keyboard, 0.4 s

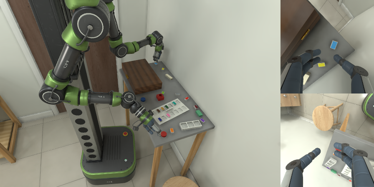R 98 785 533, 48 87 -13, -56 42 71, 34, tips 0 -26 145, 12 25 146, -12 25 146. L 169 822 1331, -4 100 -5, 52 6 85, 33, tips 0 25 145, 12 -24 146, -12 -25 147. Base. Camera 1700, 1 68 73, 100 -2 0

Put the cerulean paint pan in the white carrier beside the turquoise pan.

L> a2 f18 w10 e1 x1
